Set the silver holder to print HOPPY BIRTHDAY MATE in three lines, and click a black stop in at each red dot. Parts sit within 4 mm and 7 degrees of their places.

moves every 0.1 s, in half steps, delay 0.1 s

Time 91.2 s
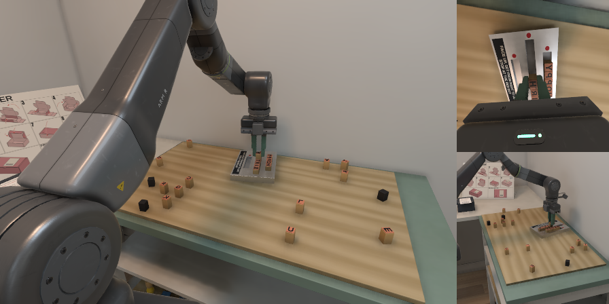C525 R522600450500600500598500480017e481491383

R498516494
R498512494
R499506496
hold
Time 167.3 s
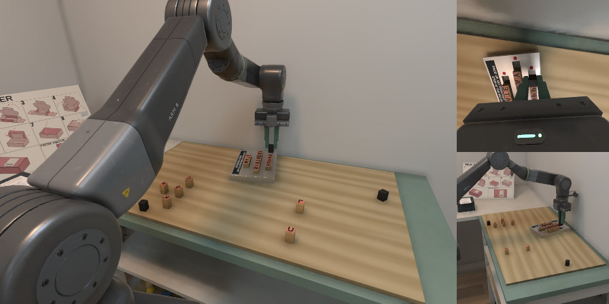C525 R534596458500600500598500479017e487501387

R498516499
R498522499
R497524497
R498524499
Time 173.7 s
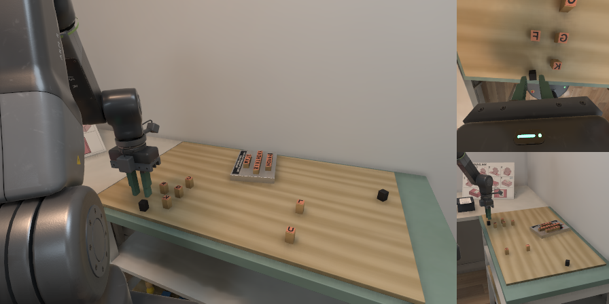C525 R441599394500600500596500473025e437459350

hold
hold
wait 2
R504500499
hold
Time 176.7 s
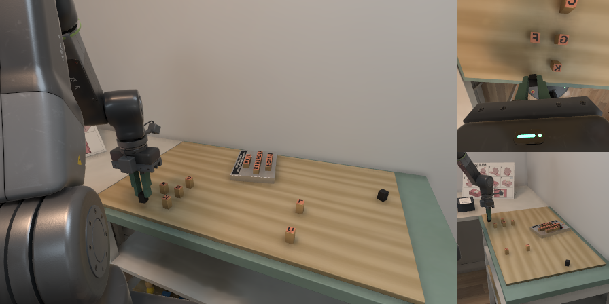C525 R442599395500600500596500473017e438459350

R581476567500498500500
R596492579
R602500586499498498500
R604500585
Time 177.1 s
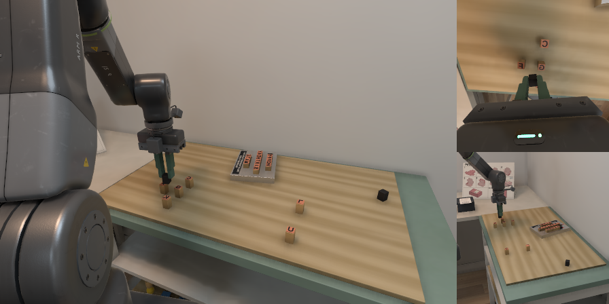C525 R458593409499600500597501474017e447461354

R601498584502498499500
R601498584502498499500
R601498584
R601500584502498499500
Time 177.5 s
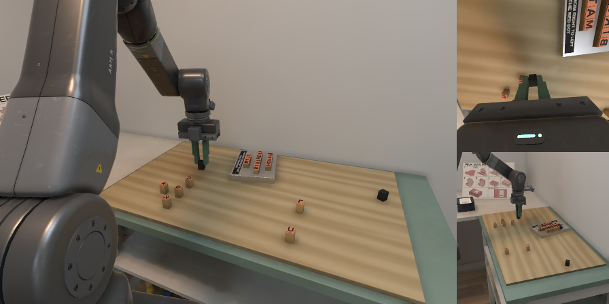C525 R480593428499600500597500476017e458469366

R601500584502496499500
R601498584
R599498583
R593500578501498498500
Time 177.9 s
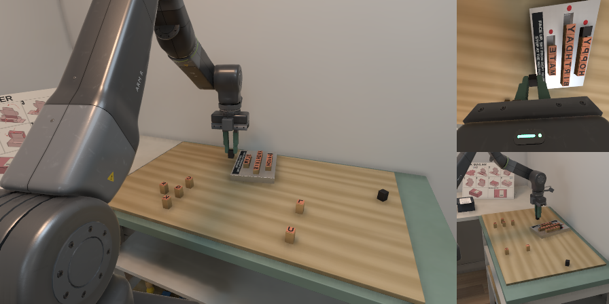C525 R502593447499600500598500478017e470481378

R584500570
R571502560502498499500
R551508545
R534512529
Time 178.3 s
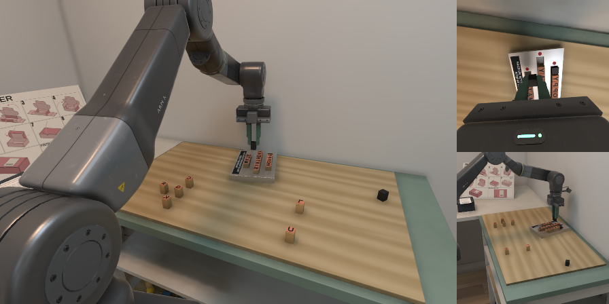C525 R521594462500600500598500479017e480498388

R519508515
R509504508
hold
hold
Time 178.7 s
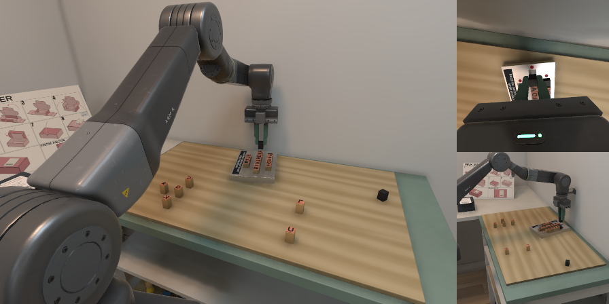C525 R526596467500600500598500479017e483505391

hold
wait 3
R497498497
hold
hold
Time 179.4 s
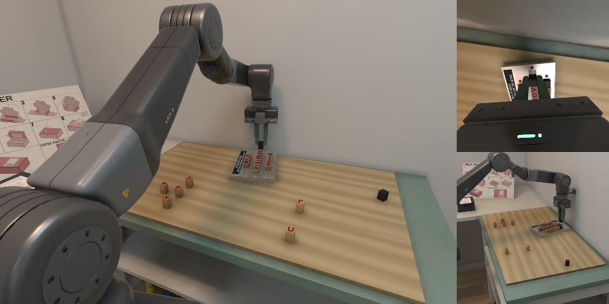C525 R526596467500600500598500479017e483505391

R498498499
hold
R498502499
R499510498500498500500
R499518498
R499522498
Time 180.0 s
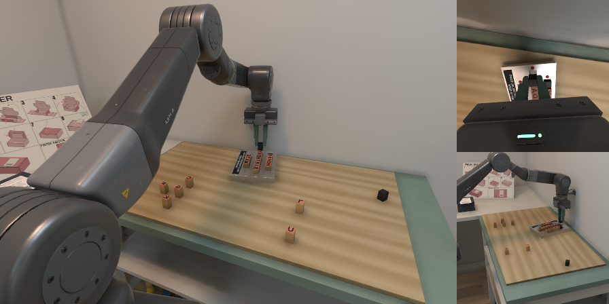C525 R526598467500600500598500480017e483505391

R500524500
R500522500
R499518498
R499514496
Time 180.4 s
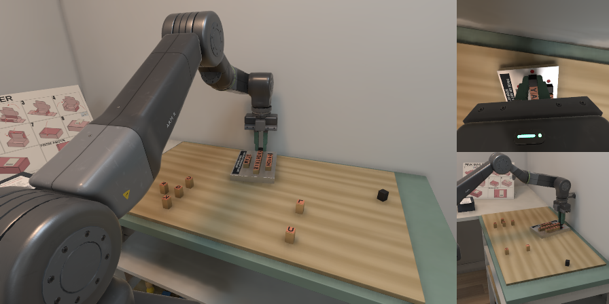C525 R526603467500600500598500480017e483508392

R499508498
hold
hold
R498506499
R498510499
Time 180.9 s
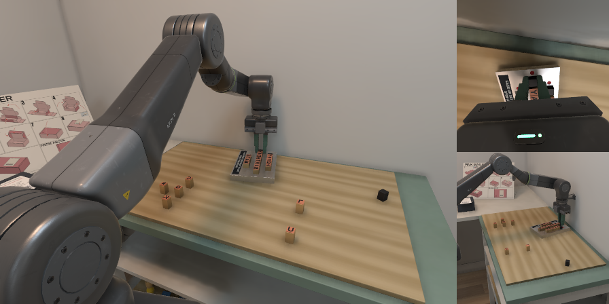C525 R526605467500600500598500480017e483509393

R499516498
R499520498
R499524498
R499526496
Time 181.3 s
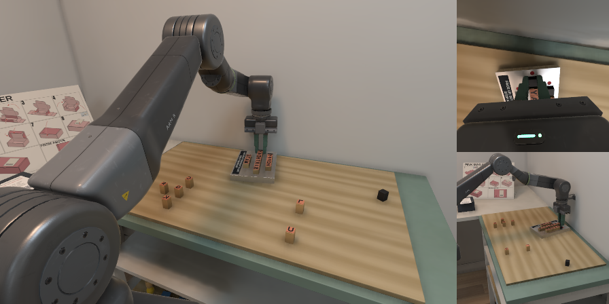C525 R526605467500600500598500480017e483510393

hold
R499528496
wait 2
R499514496
R499502496
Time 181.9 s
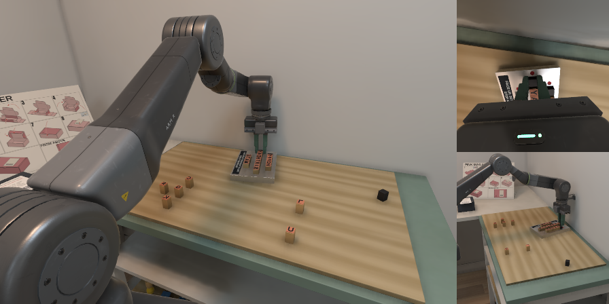C525 R526605467500600500598500480017e483510393

R499498496
R499496496
hold
hold
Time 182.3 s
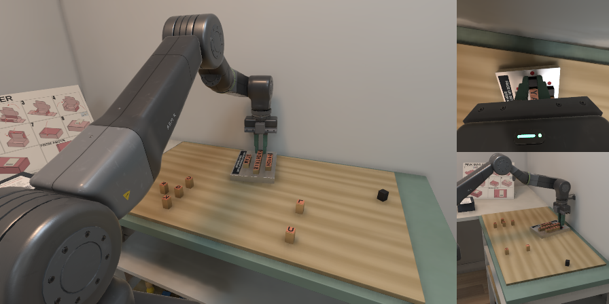C525 R526605467500600500598500480017e483509393

R499496496500500500510
R499496496500500500508
hold
hold
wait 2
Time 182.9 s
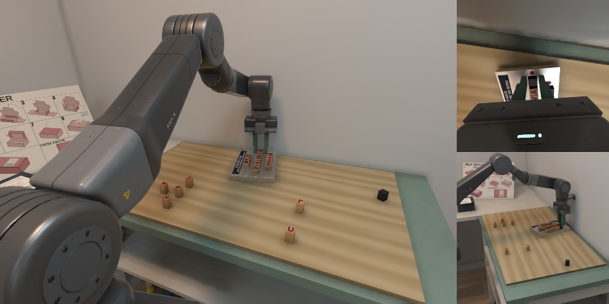C525 R526605467500600500598500480025e483509393

hold
hold
R498490501
R499480498
R506470492500498500500
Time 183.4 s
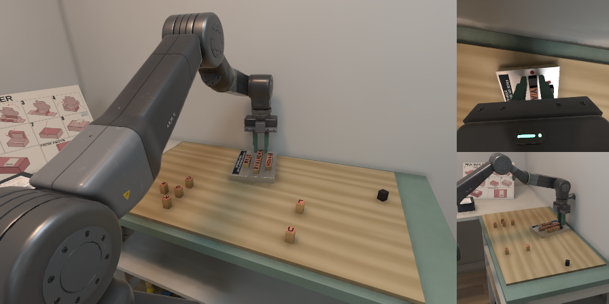C525 R526603467500600500598500480025e483509393

R517464480500496500500
R541468458500488500500
R567476433500480500500
R585488417500476500500
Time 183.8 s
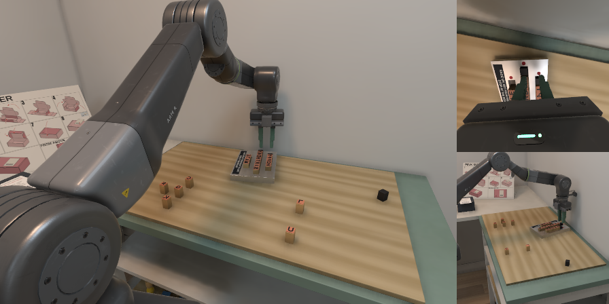C525 R532597461500600500599500487025e485503389

R592494411500476500500
R595498408500474500500
R595498406500474500500
R595498406500474500500
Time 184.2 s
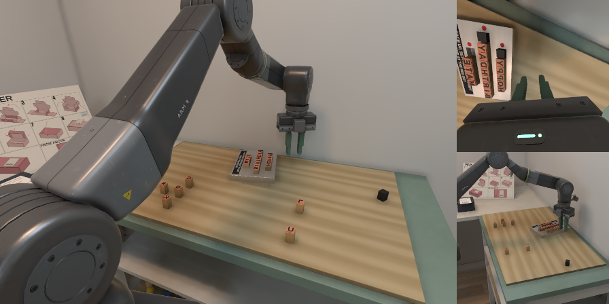C525 R553596442500600500600500506025e496497380

R593498409499474498500
R593498409499472498500
R593498409499472498500
R591498409500474500500
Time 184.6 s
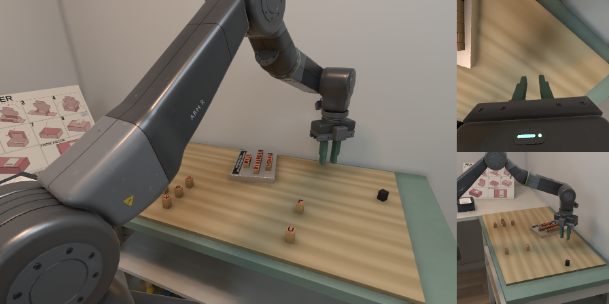C525 R573596422500600500597500526025e508495371

R586498413498476501500
R577500422499478498500
R565504434499482498500
R550510451499486498500
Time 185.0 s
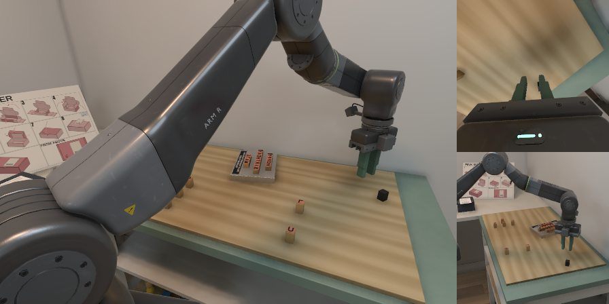C525 R592597404500600500591500542025e519497362

R534516467500490500500
R517514480500494500500
R507506489
hold
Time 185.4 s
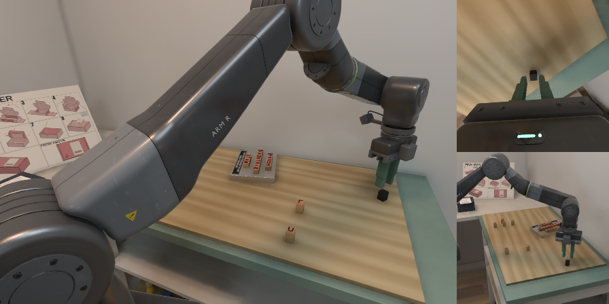C525 R599600398500600500588500548025e524500359

R498498499
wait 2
R498506501
R498514501500502500500
R498522499
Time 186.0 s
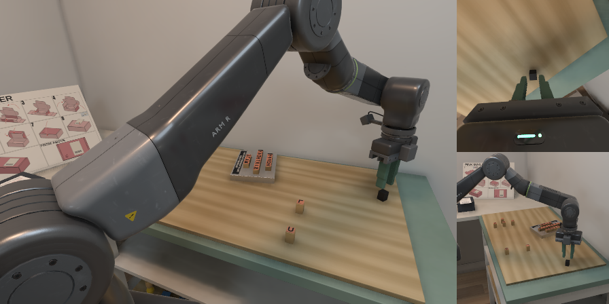C525 R599600398500600500588500548025e525501359

R498524499
R498520499
R498512499
R498504499
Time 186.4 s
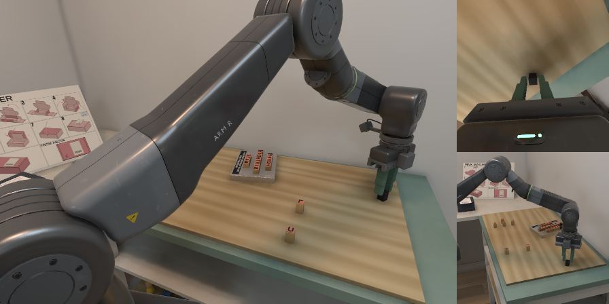C525 R599605398500600500588500547025e526503360

R498500499
R498498499500500500475
hold
hold
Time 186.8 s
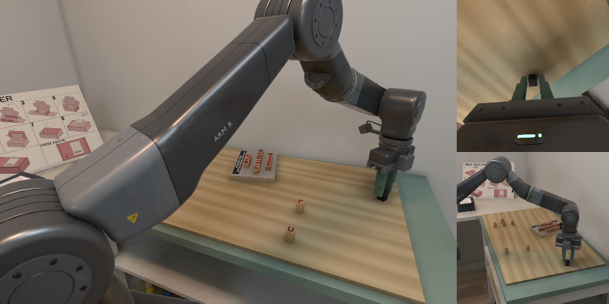C525 R599606398500600500588500547025e526504360

hold
hold
hold
R498486499
R498474499
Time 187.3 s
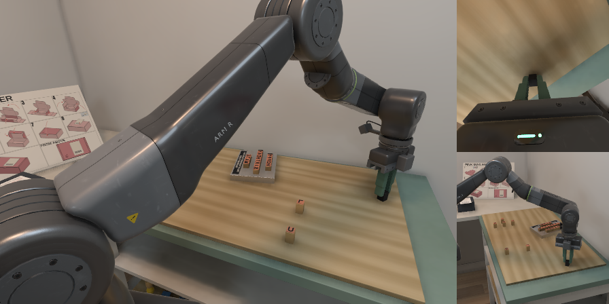C525 R599606398500600500588501547017e526504360

R494458502
R486450509499504498500
R460450527499510498500
R431458546500516500500
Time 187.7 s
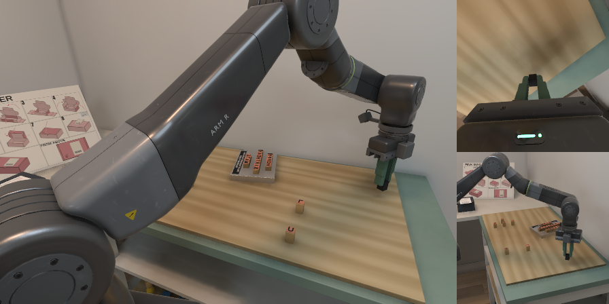C525 R597598400500600500589500545017e524500359

R405474567500522500500
R392490577500526500500
R385498583500526500500
R385500581501526502500
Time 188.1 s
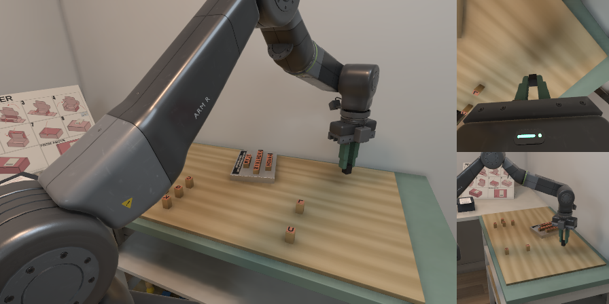C525 R576593415501600499596500530017e512492365

R385498581501528502500
R383498582502528499500
R383498584502526499500
R385498581501526502500
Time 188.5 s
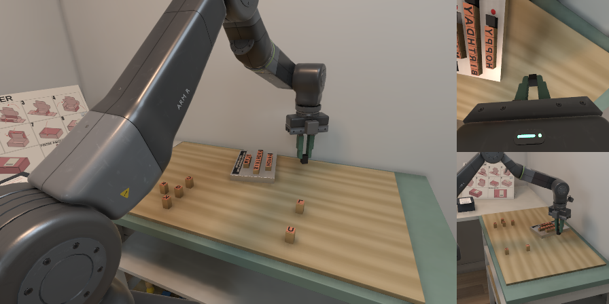C525 R551593433501600500600499510017e498489373

R387498581501528502500
R390498578500526500500
R402500570500522500500
R418504559500520500500
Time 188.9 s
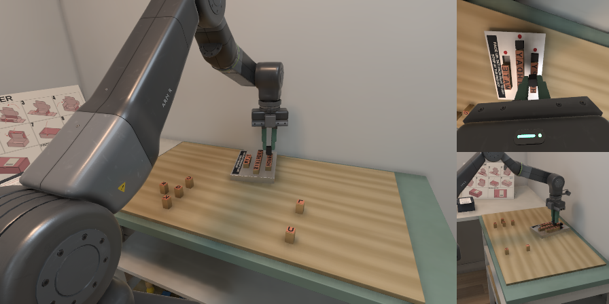C525 R528593451500600499600500490017e485490381

R440508543502516501500
R459510529502510501500
R477510513
R487506506500502500500
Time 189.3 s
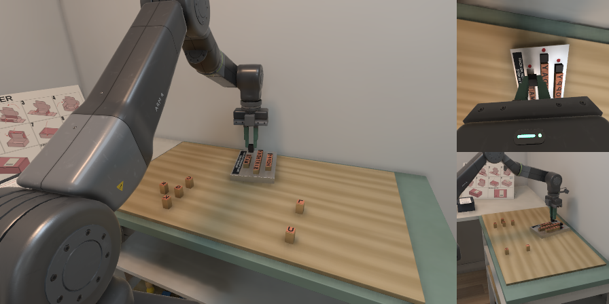C525 R516596459500600500598500480017e478494386

hold
hold
hold
hold
hold
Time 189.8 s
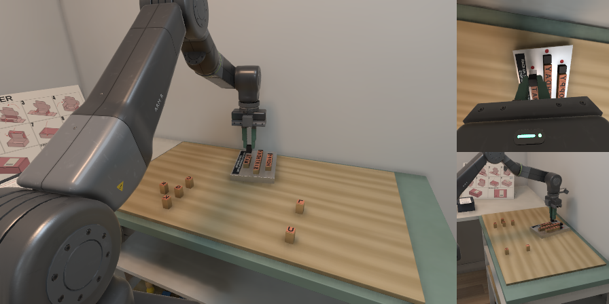C525 R515596460500600500598500480017e477495387

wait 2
R501506498
R501512498
R499520498
R498524499
R498524499
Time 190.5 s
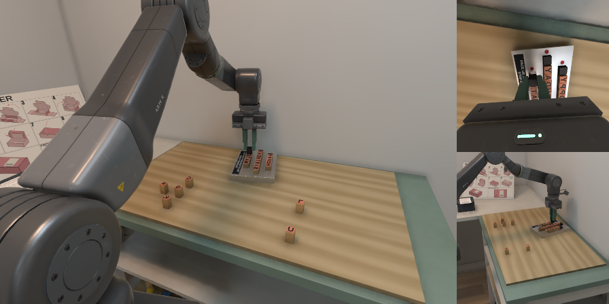C525 R515599460500600500598500480017e477496387

R499520498
R499516498
R499512498
hold
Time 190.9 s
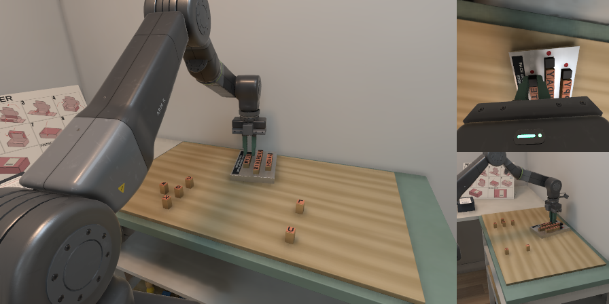C525 R515604460500600500598500480017e478498389

hold
R499504498
R499510498
R499514498
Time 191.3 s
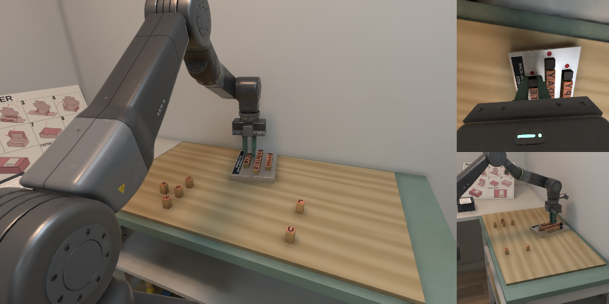C525 R515605460500600500598500480017e478499389

R499518498
R499524498
R499528498
hold
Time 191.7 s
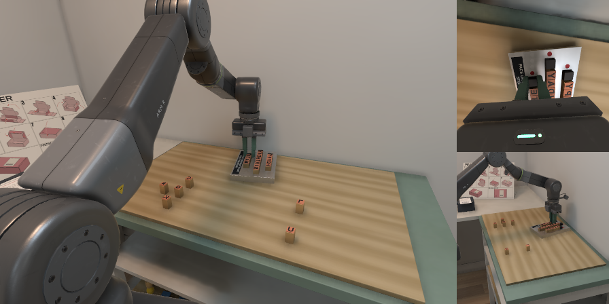C525 R515605460500600500598500480017e478499390

hold
hold
R499514498
R499502498
R499498498
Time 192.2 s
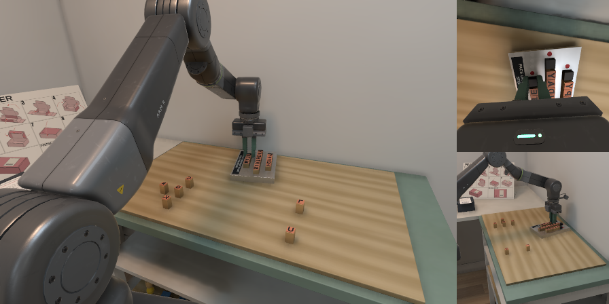C525 R515605460500600500598500480017e478500389

R499496498
hold
hold
R501496498500500500510
R499496498500500500508
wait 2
